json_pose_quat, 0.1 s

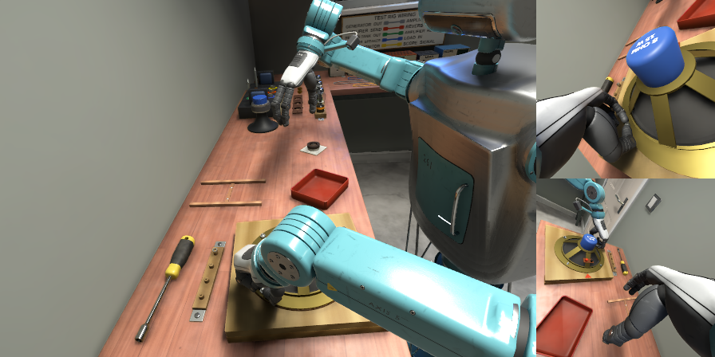R 458 -136 1063, 0 0 -100, 83 56 0, 81, tips 15 -1 124, 21 94 126, 4 95 126. L 594 206 877, 0 0 -100, -65 76 0, 0, tips 17 -36 106, 20 -58 108, 7 -44 76. Base. Camera 575 529 1310, -3 -85 -53, -99 10 -10
{"right": {"position": [0.458, -0.136, 1.063], "rotation": [0.001, 0.469, 0.883, -0.001], "gripper": 0.081, "thumb": [0.015, -0.001, 0.124], "index": [0.021, 0.094, 0.126], "middle": [0.004, 0.095, 0.126]}, "left": {"position": [0.594, 0.206, 0.877], "rotation": [0.001, 0.344, -0.939, -0.001], "gripper": 0.000, "thumb": [0.017, -0.036, 0.106], "index": [0.020, -0.058, 0.108], "middle": [0.007, -0.044, 0.076]}, "base": [0.000, 0.000, 0.000]}

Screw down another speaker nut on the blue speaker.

{"right": {"position": [0.459, -0.136, 1.063], "thumb": [0.015, -0.002, 0.124], "index": [0.021, 0.095, 0.126], "middle": [0.004, 0.096, 0.125]}, "left": {"position": [0.594, 0.206, 0.876], "thumb": [0.013, -0.041, 0.105], "index": [0.023, -0.052, 0.106], "middle": [0.007, -0.044, 0.075]}}
